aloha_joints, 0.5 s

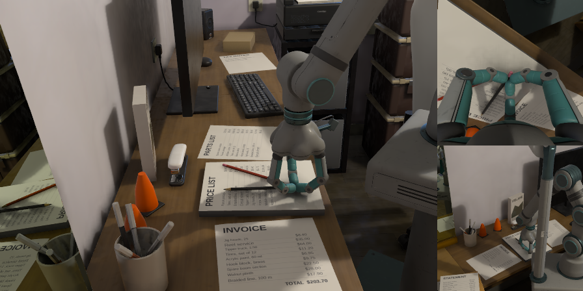R joints -50 -6 34 120 0 32 -79, 301 230 24, 0 0 -100, -63 78 0, 4, tips 0 -16 161, 9 5 161, -9 5 162. Camera -105 968 590, 58 -67 -47, -78 -63 -5
[-0.875, -0.100, 0.591, 2.099, -0.002, 0.550, -1.374, 0.02, 0.000, -0.016, 0.161, 0.009, 0.005, 0.161, -0.009, 0.005, 0.162]

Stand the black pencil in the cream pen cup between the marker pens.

[-0.875, -0.156, 0.550, 2.121, -0.001, 0.625, -1.375, 0.00, 0.000, -0.011, 0.158, 0.003, 0.002, 0.156, -0.002, 0.001, 0.156]
